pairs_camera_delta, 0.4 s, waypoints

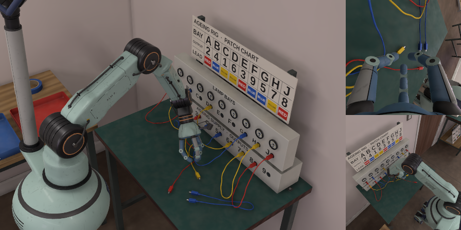R 92 177 1789, 22 97 2, -69 17 -70, 25, tips 0 -21 147, 17 10 147, -17 11 146. Base. Camera 2090, 0 -78 -63

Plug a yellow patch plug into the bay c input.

position x=+3 y=+16 z=+12 rotation rx=-0.2 ry=+0.0 rz=+0.1 thumb thumb_x=+0 thumb_y=+0 thumb_z=-1 index index_x=+0 index_y=+0 index_z=+0 middle middle_x=+0 middle_y=+0 middle_z=+0 | base forward=+0 left=+0 turn_left=+0.0
